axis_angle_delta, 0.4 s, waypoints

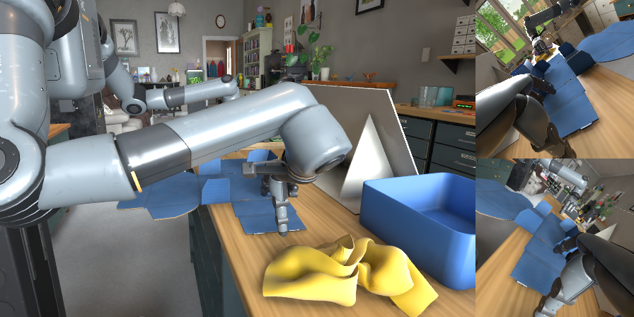R 460 -262 846, 4 24 -97, 16 96 25, 70, tips 16 -12 122, 29 104 124, 6 43 76, -13 40 68. L 511 225 847, -1 -25 -97, 3 97 -25, 70, tips 17 13 122, 29 -105 124, 6 -44 75, -13 -41 67. Base. Camera 250 -754 1096, 25 93 -27, 96 -27 -1

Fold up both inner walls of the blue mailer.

right position: -0.1 -0.1 -0.2; gripper: 5.9; thumb: 0.0 1.1 0.2; index: -0.1 -0.8 0.1; middle: 0.0 0.0 0.0; ring: 0.0 0.0 -0.1
left position: 0.1 0.1 -0.2; gripper: 5.4; thumb: 0.0 -1.4 0.1; index: -0.2 1.2 0.1; middle: 0.0 0.0 0.0; ring: 0.0 0.0 0.0
base: 0.0 0.0 0.0
